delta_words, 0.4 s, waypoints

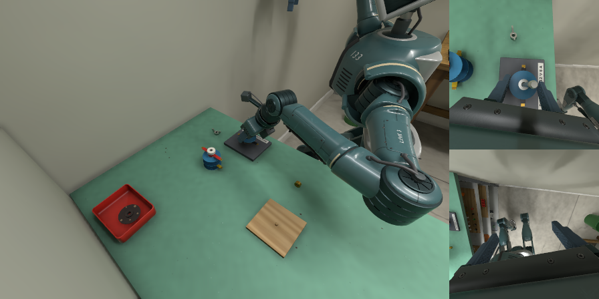R 265 185 1001, 0 100 0, 39 0 92, 110. L 64 472 550, -33 85 42, 79 1 61, 56. Base. Camera 521, -2 70 71, 100 3 0

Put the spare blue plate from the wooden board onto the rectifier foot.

R right 0 L right 0 tipaway 0 open 18 B500500500
